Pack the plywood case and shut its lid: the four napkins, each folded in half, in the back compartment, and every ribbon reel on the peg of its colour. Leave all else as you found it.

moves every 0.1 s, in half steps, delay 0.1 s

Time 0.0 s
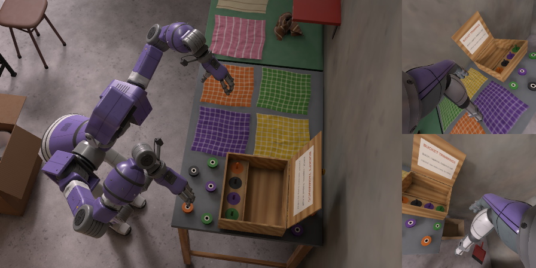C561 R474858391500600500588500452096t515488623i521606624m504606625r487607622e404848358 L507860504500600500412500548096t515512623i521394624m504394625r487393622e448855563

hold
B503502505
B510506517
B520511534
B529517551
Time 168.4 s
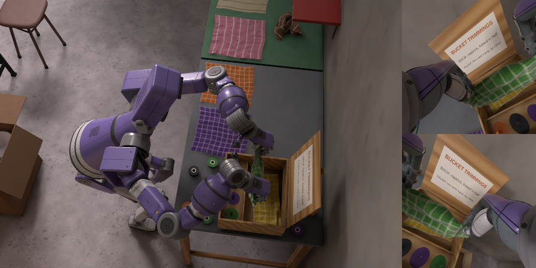C561 R547883399499600500599501488000t515532624i521545624m504545624r488547622e471873363 L552883442500600500401500512000t515459623i520447625m504447624r488451621e509862513

R500512500 L500512500
R500520500 L500518500
R500524500 L501524502
R500532500 L501532502
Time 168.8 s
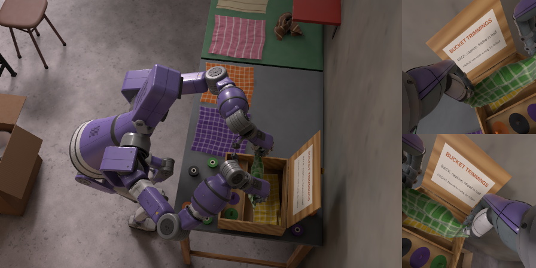C561 R547886399499600500599501488000t515532624i521545624m504545624r488547622e471875362 L552886442500600500401500512000t515459623i520447625m504447624r488451621e510863514

R502536499 L502536499
R502540499 L502540499
R502540499e489512491 L500540500
R500540500 L500540500
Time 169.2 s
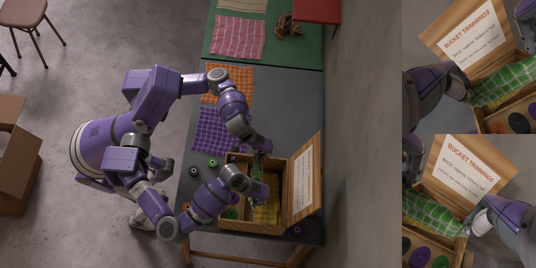C561 R547894399499600500599501488000t515532624i521545624m504545624r488547622e470878361 L553894442500600500401500512000t515459623i520447625m504447624r488451621e511868515

R498538499499500498500 L498540501
R496542499 L496542501
R496540501 L494538502
R492538502 L492536500
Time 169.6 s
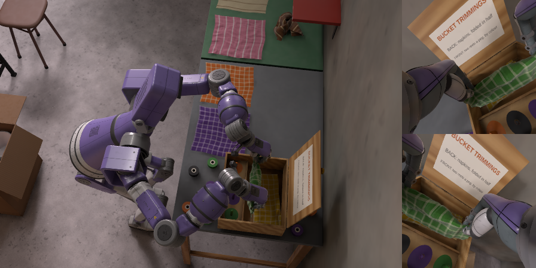C561 R547902398500600500599500488000t515532624i521545624m504545624r488547622e467882358 L552902442500600500401500512000t515459623i520447625m504447624r488451621e512872517

R488538501 L488538501
R485536500 L486538502
R488536501 L488536501e502514514
R494538502e487512491 L496536501499500498500
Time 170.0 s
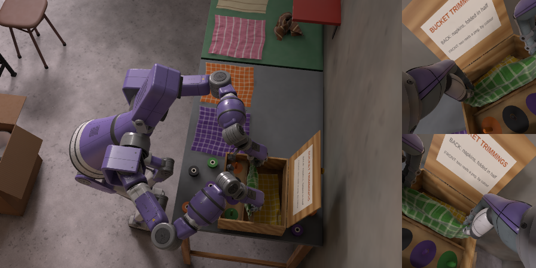C561 R544910399500600500599500488000t515532624i521545624m504545624r488547622e464885357 L549910442500600500401500512000t515459623i520447625m504447624r488451621e513877519

R502538499501500498500 L504536499499500496500
R516528498501498496500 L513530496499500496500
R526528497498500494500 L524530495498500494500
R530526498498500492500 L530526496500500492500
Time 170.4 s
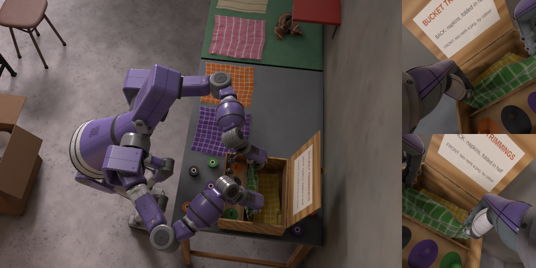C561 R546917398502600500599498488000t515532624i521545624m504545624r488547622e463888355 L551917442502600499401502512000t515459623i520447625m504447624r488451621e513880520

R530524498500500492500 L530524498500500492500
R530524496500500492500 L530524498498500492500
R530524496500500492500 L530524496498500492500
R528524496499500490500 L530524496500500492500
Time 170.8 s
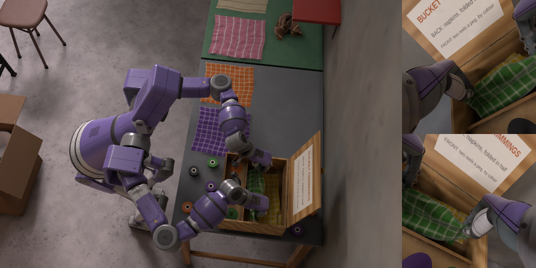C561 R553923398508600499599492488000t515532624i521545624m504545624r488547622e465891357 L558923441508600499401508512000t515459623i520447625m504447624r488451621e514884519

R530526496497500490500 L530526496499500490500
R528526496497500490500 L528526496497500490500
R526528497499500490500 L526528497497500490500
R522530498500500492500 L522532498500500492500
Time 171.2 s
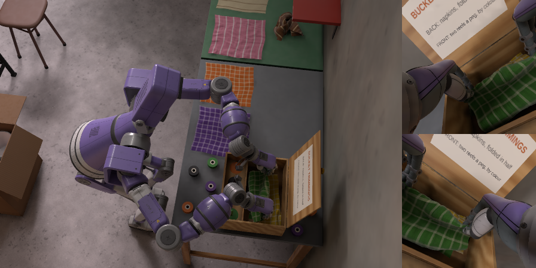C561 R559928397515599498598485488000t515532624i521545624m504545624r488547622e466894358 L564928440514599498402515512000t515459623i520447625m504447624r488451621e514887518

R520534496500500492500 L520532498500500492500e499512498
R518534497500500492500 L518534497498500492500
R516534498500500492500 L516534498498500492500
R514530498498500494500 L514532498500500494500
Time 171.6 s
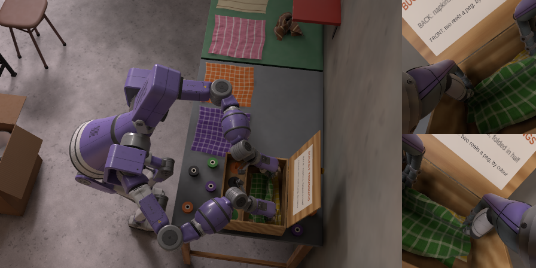C561 R563935396520598498597480488000t515532624i521545624m504545624r488547622e467898359 L569935440520598497403520512000t515459623i520447625m504447624r488451621e514891518

R512528499498500494500 L512526499500500494500
R510520499e503506503 L508518498
R506514500e502500501 L506512498499500496500
R504504499499500498500 L504508499
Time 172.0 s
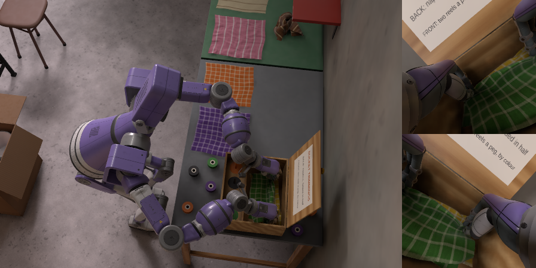C561 R566940396523597497596476489000t515532624i521545624m504545624r488547622e467901359 L571940439524597497404524512000t515459623i520447625m504447624r488451621e513894517

hold
hold
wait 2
L500498500
R498496501 L498494501501500502500
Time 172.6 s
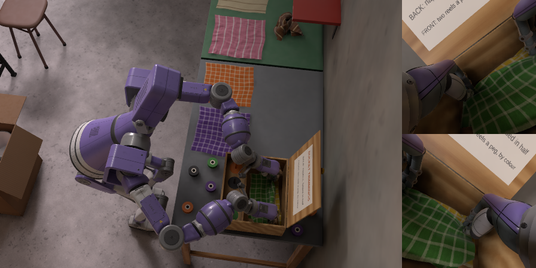C561 R566940396524597497596476489000t515532624i521545624m504545624r488547622e467901359 L572941439525597497404525512000t515459623i520447625m504447624r488451621e513895517

R496490501501500502500 L496488501
R492482502501500504500 L492482502501500504500
R490476501502500506500 L490476501500500506500
R488468501500500508500 L488468501500500508500
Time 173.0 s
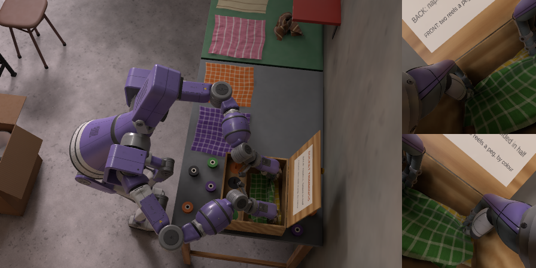C561 R565938396522597497597478488000t515532624i521545624m504545624r488547622e467900359 L570938440522597497403522512000t515459623i520447625m504447624r488451621e513894517

R486464502500500508500 L486464502502500508500e501472502
R484460502502500508500 L484460502502500508500
R484460502502502508500 L482460503501500510500
R482464503501500510500 L482464503501500510500
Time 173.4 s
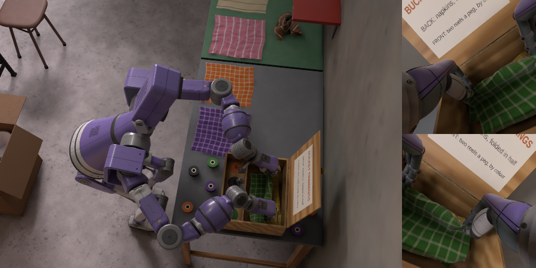C561 R562930397517599498598483488000t515532624i521545624m504545624r488547622e467896359 L567930440517599498402517512000t515459623i520447625m504447624r488451621e514889517

R482466503501500510500 L480464504502500508500
R478466502502500508500 L478464502502500508500
R474466503502500508500 L476466503501500510500
R474468503500500508500 L474468503501500510500
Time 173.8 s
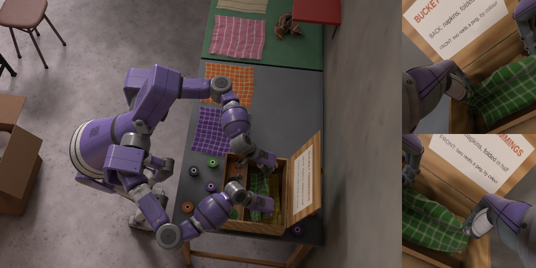C561 R557923397511599499599489488000t515532624i521545624m504545624r488547622e467893358 L562923441510599499401510512000t515459623i520447625m504447624r488451621e514885518

R476468503500500508500 L474470503502500508500
R476468503501500510500 L476468503502500508500e498474501
R476468503501500510500e495478495 L476468503500500508500
R472474504500500508500 L472474504500500508500
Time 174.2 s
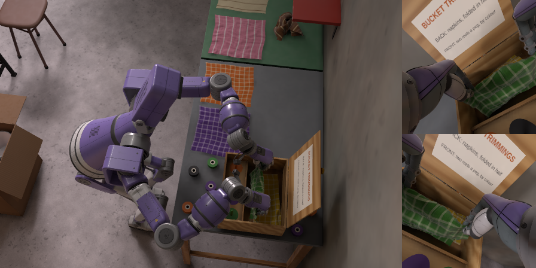C561 R552916398504600500599496488000t515532624i521545624m504545624r488547622e466889358 L557916441504600500401504512000t515459623i520447625m504447624r488451621e513881518

R470480504502500508500 L470480504500500508500
R468498505502500506500 L468498505
R470516504 L470518504
R474532503 L474532503
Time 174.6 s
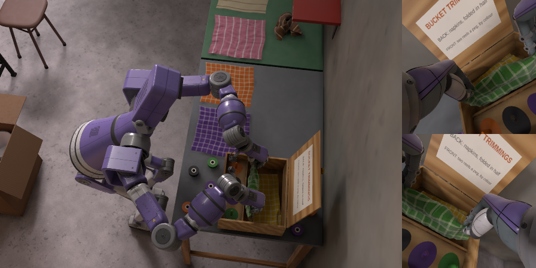C561 R545914399500600500599500488000t515532624i521545624m504545624r488547622e464887356 L550914442500600500401500512000t515459623i520447625m504447624r488451621e513878519

R480536504 L480536502
R490534501 L490534501
R496530501 L496528501
R500522500 L500522500
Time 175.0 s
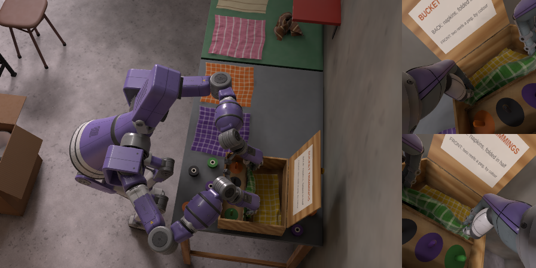C561 R542921399500600500599500488000t515532624i521545624m504545624r488547622e461889354 L546921443500600500401500512000t515459623i520447625m504447624r488451621e514882521

R500516500 L500516500
R500510500 L500510500
R500504500 L500504500
hold
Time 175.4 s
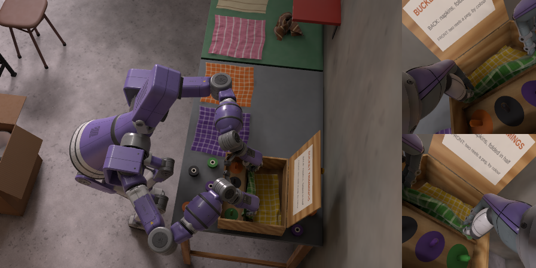C561 R542924399500600500599500488000t515532624i521545624m504545624r488547622e460891354 L546924443500600500401500512000t515459623i520447625m504447624r488451621e514884521

hold
R506502498499500498500 L506502498
R514504498499500496500 L514504498501500498500e499494498
R522508496498500494500 L522510498500500494500
R526510497498500494500 L528510496500500492500
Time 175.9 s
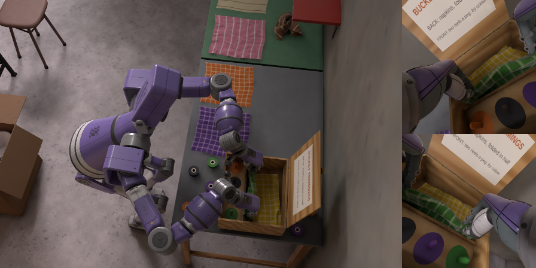C561 R543924399501600500599499488000t515532624i521545624m504545624r488547622e461891354 L548924442500600500401500512000t515459623i520447625m504447624r488451621e514884521

R529512498500500492500 L530514496500500492500
R530512496500500492500 L530514496498500492500
R530514496500500492500 L528514496498500492500
R528516496498500492500 L526516497500500492500
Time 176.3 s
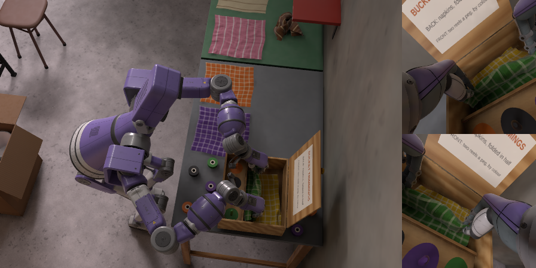C561 R549926398506600499599494488000t515532624i521545624m504545624r488547622e463893355 L554927442506600500401506512000t515459623i520447625m504447624r488451621e514886520

R526518497497500490500 L526518497500500492500
R528520496499500490500e505506505 L528520496498500492500
R526520497500500492500 L526520497498500492500
R524520497500500492500 L526520497499500490500
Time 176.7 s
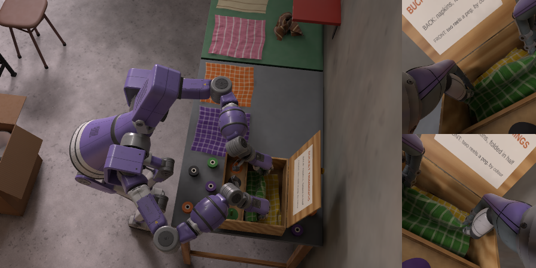C561 R555930397512599498598487488000t515532624i521545624m504545624r488547622e464895357 L560930441511599499401511512000t515459623i520447625m504447624r488451621e514888519

R524522497498500492500 L524522497499500490500
R524524495498500492500 L522524498498500492500
R522526498500500492500 L522526498498500492500
R520526496500500492500 L522526496500500492500
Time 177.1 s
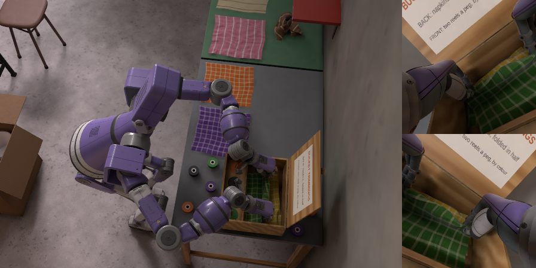C561 R561935397518598497598482488000t515532624i521545624m504545624r488547622e466897358 L566935440518598498402518512000t515459623i520447625m504447624r488451621e514891518

R518522497500500492500 L518522497500500494500
R514518498498500494500 L514518498498500494500e501502496
R512514499499500496500 L510514499498500494500e500502500
R508510500499500496500 L508508500
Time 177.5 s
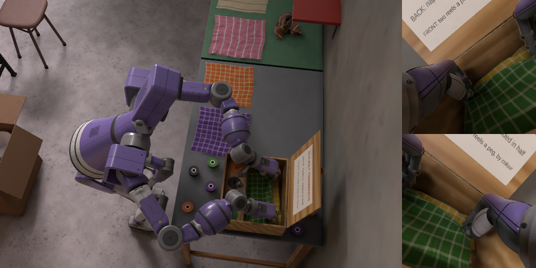C561 R565939396523597497597477488000t515532624i521545624m504545624r488547622e466900359 L570940440522597498403522512000t515459623i520447625m504447624r488451621e513894517

hold
L502502499
hold
hold
Li500508497
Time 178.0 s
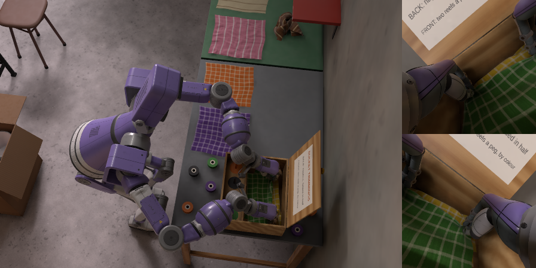C561 R566941396524597497596475488000t515532624i521545624m504545624r488547622e467901359 L571941440524597498404524512000t515459623i520447625m504447624r488451621e513894517

Lt501497499i500503499m500497501r499495501
Lt501508500i500492500m500490501r499486501
Lt500516501i500485500m500486501r500482500
Lt500517501i500484500m500487501r501487500
Li500490500r501491499
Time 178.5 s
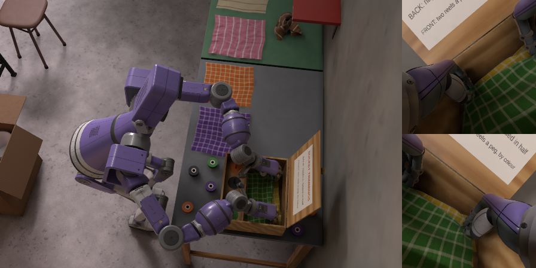C561 R566941396524597497596475488000t515532624i521545624m504545624r488547622e467901359 L571941440524597498404524512017t515468624i521437625m504436625r487437622e513894517

Lt500505500r500495500
Lt500501500
hold
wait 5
L498494499501500502500
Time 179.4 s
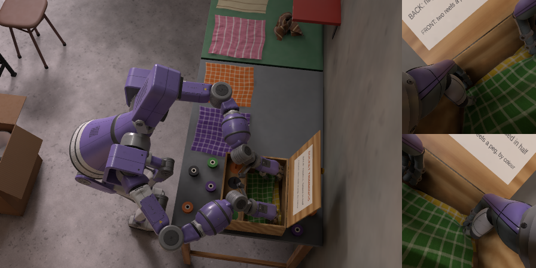C561 R566941396524597497596475488000t515532624i521545624m504545624r488547622e467901359 L571941440524597498404524512030t515476624i521431625m504431626r487430622e513894517

L498488499501500504500
L498480499500500506500
L496476501500500508500
L496478501
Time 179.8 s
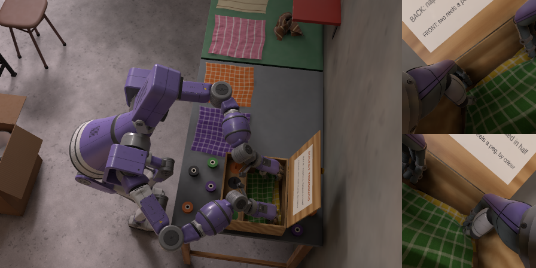C561 R566941396524597497596475488000t515532624i521545624m504545624r488547622e467901359 L570938439520598498403521512030t515476624i521431625m504431626r487430622e513893516

L498484501499500504500
L498492499
L500496500501500502500
hold
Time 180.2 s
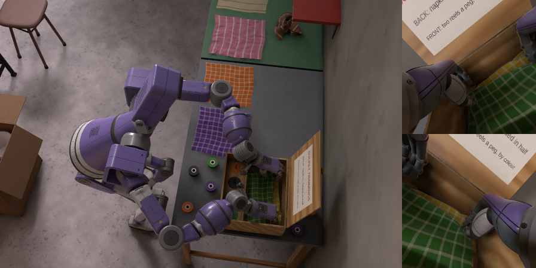C561 R566941396524597497596475488000t515532624i521545624m504545624r488547622e467901359 L570935440518598498402518512030t515476624i521431625m504431626r487430622e514891516

hold
Lt500503500i500497500m500497500r500497500
L498504501501500504500
L498508501500500506500
L498510501500500508500
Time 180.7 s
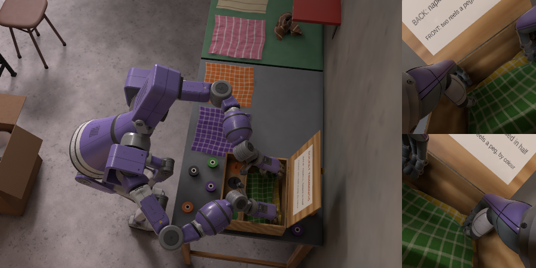C561 R566941396524597497596475488000t515532624i521545624m504545624r488547622e467901359 L569936440516599498402516512035t515478624i521428625m504428626r487428622e514891516

L498512501503500510500
L496512501503500510500
L498512501500500508500
L498512501500500506500
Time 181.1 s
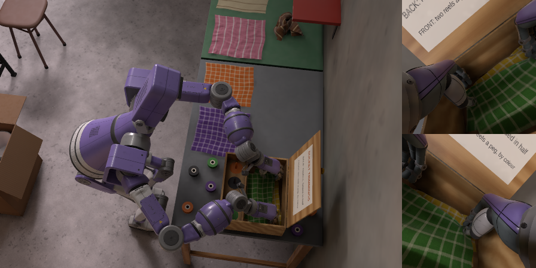C561 R566941396524597497596475488000t515532624i521545624m504545624r488547622e467901359 L569938440509600499401509512036t515479624i521428625m504428626r487427622e514892515

L498512501
L498510501501500502500
L500512500501500502500
L500512500
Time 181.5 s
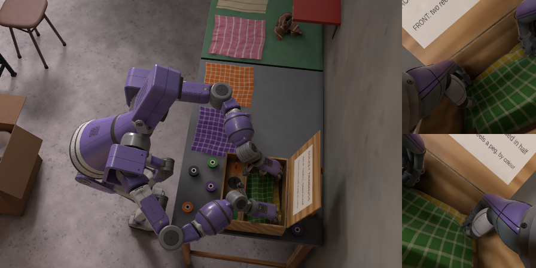C561 R566941396524597497596475488000t515532624i521545624m504545624r488547622e467901359 L568940440507600499401507512036t515479624i521428625m504428626r487427622e513893515

L500512500501500502500
L500510500
L500508500
hold
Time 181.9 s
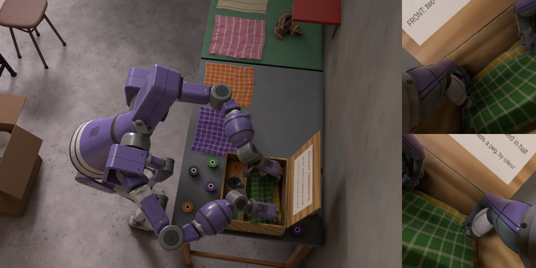C561 R566941396524597497596475488000t515532624i521545624m504545624r488547622e467901359 L568943440505600499401505512036t515479624i521428625m504428626r487427622e513894514

hold
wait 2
L500502500501500502500
L499504498501500504500
L499504498500500506500
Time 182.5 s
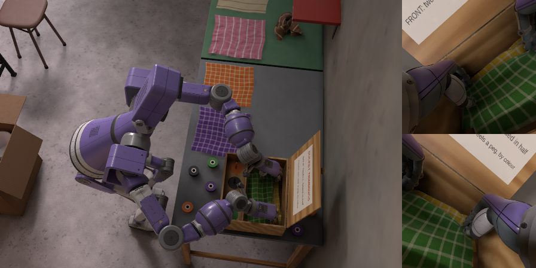C561 R566941396524597497596475488000t515532624i521545624m504545624r488547622e467901359 L568943440505600500401505512036t515479624i521428625m504428626r487427622e513895514

L502506499500500506500
L502506501502500506500e500494494
L500504500501500504500
hold
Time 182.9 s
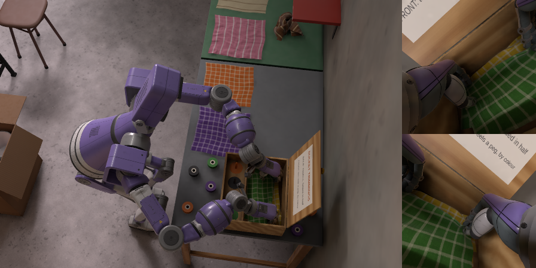C561 R566941396524597497596475488000t515532624i521545624m504545624r488547622e467901359 L568944440500600500401500512036t515479624i521428625m504428625r487427622e513894513

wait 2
L500502500
L500504500
L500506500
hold
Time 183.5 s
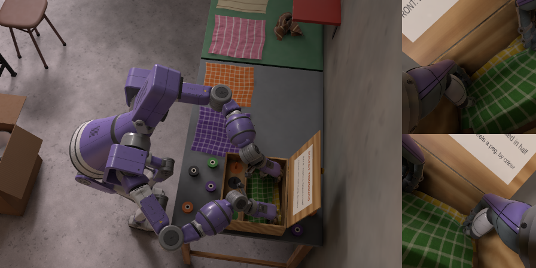C561 R566941396524597497596475488000t515532624i521545624m504545624r488547622e467901359 L568945440500600500401500512036t515479624i521428625m504428625r487427622e513894513

Lm500499500
L500506500
hold
hold
Lt501500501
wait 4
L500508500501500502500
L500506500502502506500m499500501
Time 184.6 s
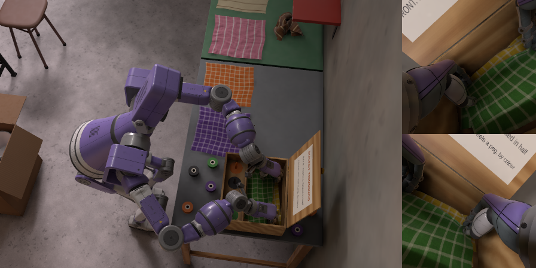C561 R566941396524597497596475488000t515532624i521545624m504545624r488547622e467901359 L568945440500600500401500512036t515478625i521428625m504427625r487427622e513894513

L500506500500502508500
L500506500500500508500
L498508501502500506500
L498508501501500504500
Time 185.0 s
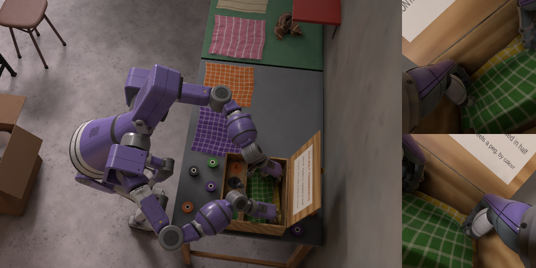C561 R566941396524597497596475488000t515532624i521545624m504545624r488547622e467901359 L568945440496600500401496513036t515479625i521428625m503428625r487427622e513894512

Li501500500m500499501
Lt500500499
L498506501m501499501
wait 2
Li500501500m500500501r500501500
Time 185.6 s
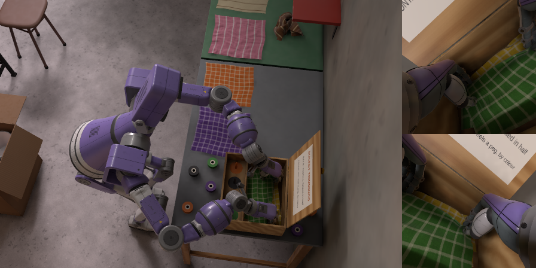C561 R566941396524597497596475488000t515532624i521545624m504545624r488547622e467901359 L568944440495600501401495513036t516479624i522428625m504428625r487427622e513894511

Lt499496500i499505500m500505500r500505500
hold
Li500505500m500505500r500505500
L498506501t500497500i500505500m500504500r500505500
Lt500497500i500505500m500504500r500505500
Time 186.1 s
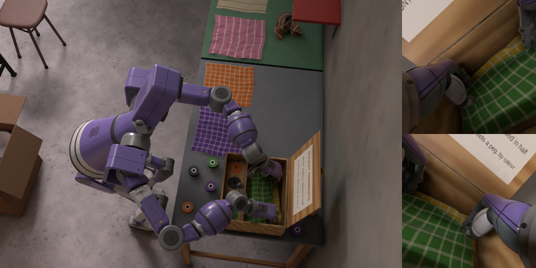C561 R566941396524597497596475488000t515532624i521545624m504545624r488547622e467901359 L568945440495600501401495513028t515475624i521433625m504433625r487433622e513894511

L498508501i500505500m500504501r500505500
Lt500496500i500505500m500504501r500506500
Li500505500m500504501r500505500
L498506501t500496500i500506500m500504500r500506500
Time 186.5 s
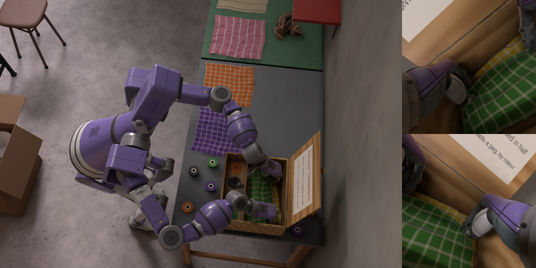C561 R566941396524597497596475488000t515532624i521545624m504545624r488547622e467901359 L568945440495600500401495513020t515472624i521438626m504438625r487439622e513894511

Lt500496500i500506500m500505500r500506500
Lt500496500i500506499m500504500r500506500
Lt500496500i500506499m500504500r500506500
Lt500496500i500506499m500504500r500506500
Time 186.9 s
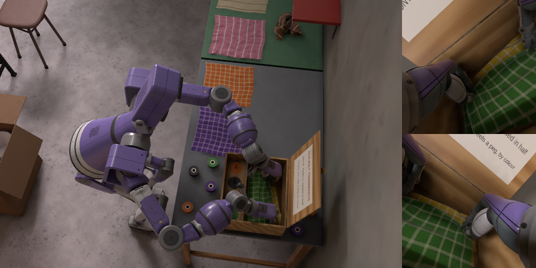C561 R566941396524597497596475488000t515532624i521545624m504545624r488547622e467901359 L568945440494600500401494513009t515468624i521444625m504443625r487446622e513894511

L498506501t500495500i500505500m500504500r500506500
Lt500495500i500505500m500504501
L500508500t500493500i500506499m500505500
Lt499498499m500505500
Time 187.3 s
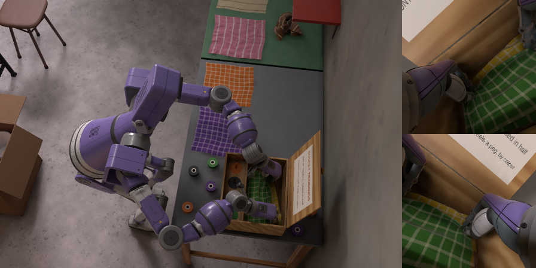C561 R566941396524597497596475488000t515532624i521545624m504545624r488547622e467901359 L568944440494600500401494513005t516467625i521448626m504446626r487452622e513894511

L498508501m500506499
Lt500491498i499504499m500503499
Lt500485497i499506498m500502498
L499506502t501483496i499507497m500502498
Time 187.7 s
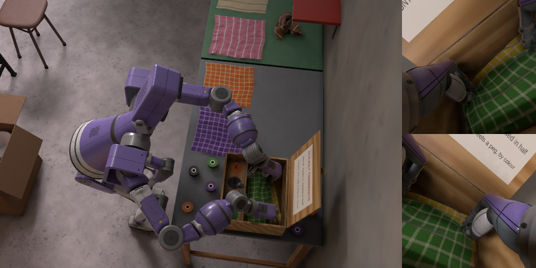C561 R566941396524597497596475488000t515532624i521545624m504545624r488547622e467901359 L568944440494600500401494513002t516467625i521451625m504449626r487453622e513894511

hold
hold
Li499508497m501503499
hold
hold
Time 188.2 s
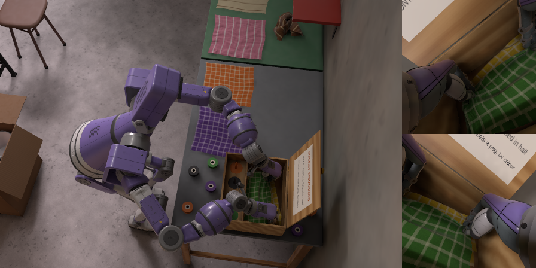C561 R566941396524597497596475488000t515532624i521545624m504545624r488547622e467901359 L568944440494600500401494513000t515464625i521450626m504449625r487453622e513894511

hold
L500506500
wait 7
L500508500
hold
hold
L499506502
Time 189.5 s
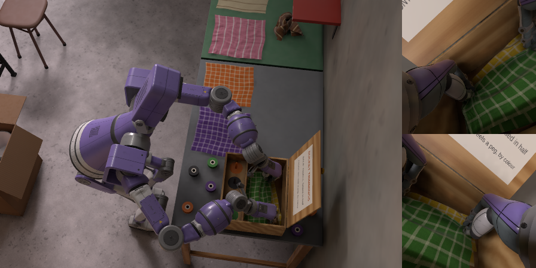C561 R566941396524597497596475488000t515532624i521545624m504545624r488547622e467901359 L568945440494600500401494513000t515461624i522450625m504449626r487453622e513894511

hold
hold
L500500500500500500500
L500500500501500496500
L501500502499500490500
